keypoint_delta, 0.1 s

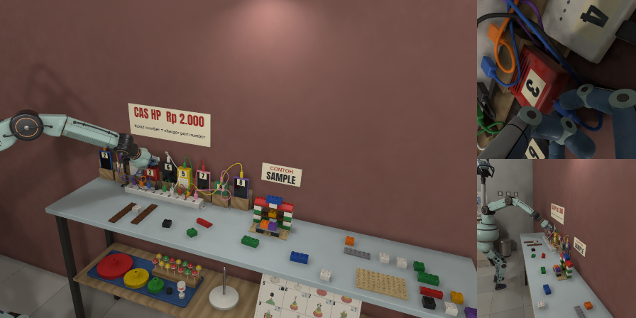R -398 697 1504, 24 69 68, 30 -72 62, 21, tips 0 27 97, 13 5 132, -12 8 132. Base. Camera 829, 1 39 92, 100 -4 0

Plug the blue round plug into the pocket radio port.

R500503499505489511495511491t500500500i491499495m508496495 B500500500
